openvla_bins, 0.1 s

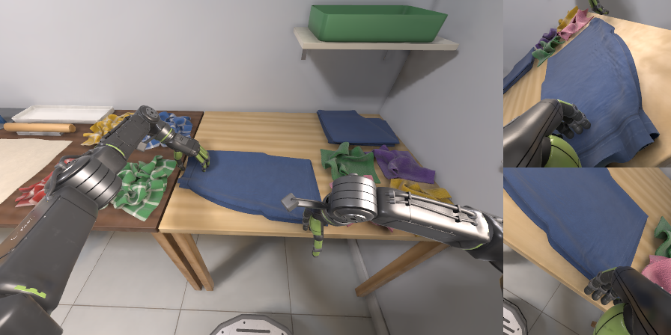R 154 183 506, -2 90 43, 4 -43 90, 70, tips 15 4 124, 21 90 125, 4 89 125, -13 89 122, -28 92 108. L -214 1 722, 4 71 70, -100 -1 7, 65, tips 15 -6 125, 21 -86 125, 4 -87 125, -12 -86 121, -27 -85 110. Base. Head 2 45. Camera 1307, 0 -71 -71

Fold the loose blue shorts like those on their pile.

128 128 128 128 128 128 185 128 128 128 128 128 128 128 128 128 128 128 128 128 128 128 129 128 128 128 128 128 155 128 126 128 128 131 128 128 130 128 128 131 128 128 128 128 128 128 128 128 128
